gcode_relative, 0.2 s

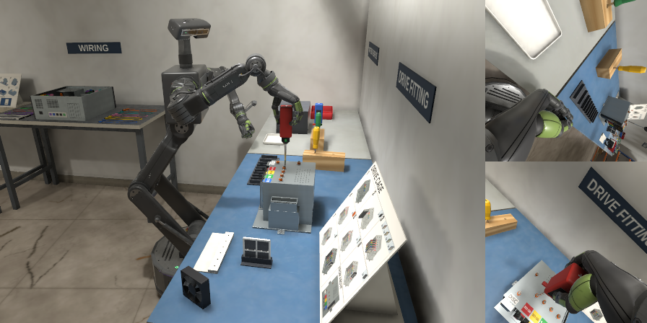R 462 -533 336, 0 3 -100, 100 3 0, 35, tips 20 20 124, 20 71 125, 3 70 125, -12 60 120, -28 65 109. L 308 95 111, -1 -100 4, -53 4 85, 0, tips 15 -44 124, 21 -54 126, 4 -51 125, -13 -51 121, -28 -53 109. Base. Camera 372 -1775 676, -5 93 -37, 100 4 -3

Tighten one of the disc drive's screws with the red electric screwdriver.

T1 G91 G1 X0.2 Y-0.3 Z0.4 A0.1 B0.0 C-0.4 S19.9
T1 M100 (thumb) -1.6 0.0 0.5
